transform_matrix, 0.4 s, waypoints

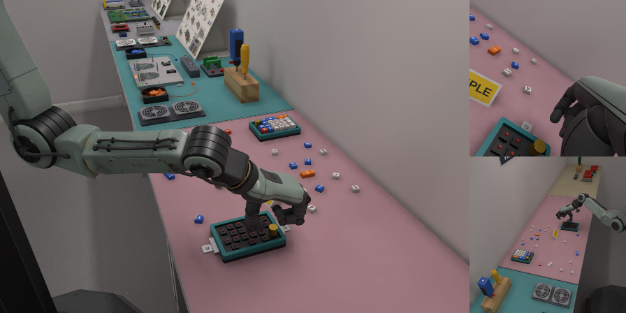R 651 -11 48, 9 5 -99, 90 41 10, 34, tips 20 20 133, 21 93 135, 8 52 89, -13 48 80. Base. Camera 647 -620 603, -12 83 -54, 99 14 0
matrix: -0.416 0.905 0.090 0.651 0.909 0.414 0.047 -0.011 0.006 0.101 -0.995 0.048; gripper: 0.034; thumb: 0.020 0.020 0.133; index: 0.021 0.093 0.135; middle: 0.008 0.052 0.089; ring: -0.013 0.048 0.080
base: 0.000 0.000 0.000

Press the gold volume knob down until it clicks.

matrix: -0.417 0.905 0.090 0.668 0.909 0.414 0.047 0.001 0.006 0.101 -0.995 0.043; thumb: 0.020 0.020 0.134; ring: -0.013 0.049 0.079
